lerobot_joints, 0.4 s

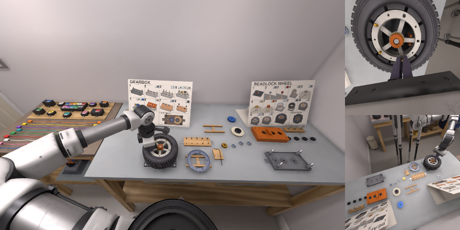R joints -81 100 94 128 84 80 29, 602 110 89, 0 0 -100, -97 -26 0, 4. Torso joints 688. Base. Head 0 42. Camera 255 0 627, 74 0 -67, 0 -100 0
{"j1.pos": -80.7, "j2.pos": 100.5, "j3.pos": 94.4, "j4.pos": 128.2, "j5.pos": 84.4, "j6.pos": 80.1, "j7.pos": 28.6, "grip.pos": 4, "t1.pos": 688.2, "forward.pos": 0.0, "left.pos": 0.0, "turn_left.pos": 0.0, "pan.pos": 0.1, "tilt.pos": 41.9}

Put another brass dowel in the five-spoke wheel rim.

{"j1.pos": -80.9, "j2.pos": 101.0, "j3.pos": 93.5, "j4.pos": 128.2, "j5.pos": 83.4, "j6.pos": 80.5, "j7.pos": 28.8, "grip.pos": 17, "t1.pos": 688.4, "forward.pos": 0.0, "left.pos": -0.1, "turn_left.pos": 0.0, "pan.pos": 0.1, "tilt.pos": 41.9}
